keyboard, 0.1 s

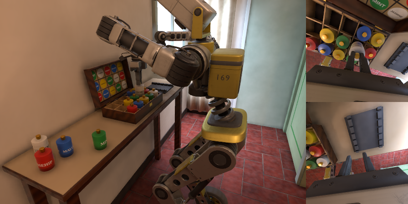R 44 293 1209, 0 100 0, 44 0 90, 34. L -85 305 1013, 0 100 0, 28 0 96, 15. Base. Camera 436, -1 39 92, 100 3 0

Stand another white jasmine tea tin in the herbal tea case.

L> f2 x15
